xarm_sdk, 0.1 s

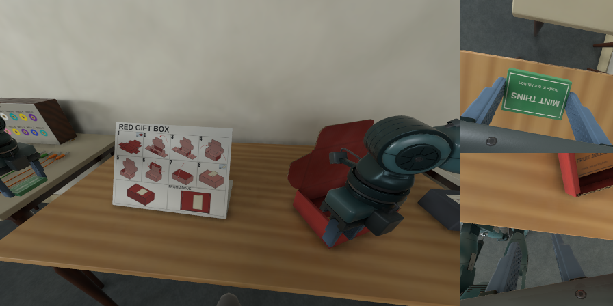R 294 -221 940, 0 0 -100, 26 -97 0, 39. L 489 646 901, 3 17 -99, 99 -15 1, 74. Base. Camera 119 0 1244, 85 -1 -53, -1 -100 0
right.set_servo_cartesian([293.7, -221.3, 939.6, -180.0, -0.2, 15.2])
right.set_gripper_position(303)
left.set_servo_cartesian([488.6, 646.4, 900.8, 179.6, -9.8, 81.3])
left.set_gripper_position(570)
base.move(0.0, 0.0, 0.0)

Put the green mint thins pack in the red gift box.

right.set_servo_cartesian([293.2, -221.5, 939.8, -180.0, -0.2, 15.2])
left.set_servo_cartesian([488.2, 646.3, 901.3, 179.5, -9.9, 81.2])
left.set_gripper_position(547)
base.move(-6.3, -31.8, 0.6)
